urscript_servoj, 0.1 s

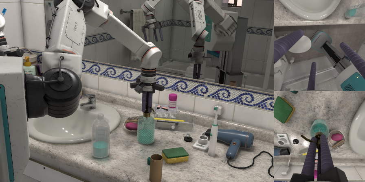R joints 130 9 -55 97 62 -62 119, 456 -638 1022, 0 -1 -100, -1 100 -1, 15. L joints 135 -2 41 80 13 -80 25, 564 -91 1139, -22 -21 -95, -54 -79 30, 116. Torso joints 803. Camera -753 -169 1551, 89 -31 -33, -32 -95 4
servoj([2.2635, 0.1580, -0.9589, 1.6871, 1.0843, -1.0899, 2.0832]) # right
rq_move(223) # right
servoj([2.3583, -0.0297, 0.7151, 1.3903, 0.2214, -1.3876, 0.4406]) # left
rq_move(0) # left
set_torso([0.803])

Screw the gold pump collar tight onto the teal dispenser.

servoj([2.2353, 0.1732, -0.9401, 1.6859, 1.0913, -1.0649, 2.0747]) # right
rq_move(237) # right
servoj([2.3537, -0.0360, 0.7159, 1.3774, 0.2257, -1.3975, 0.4456]) # left
set_torso([0.801])
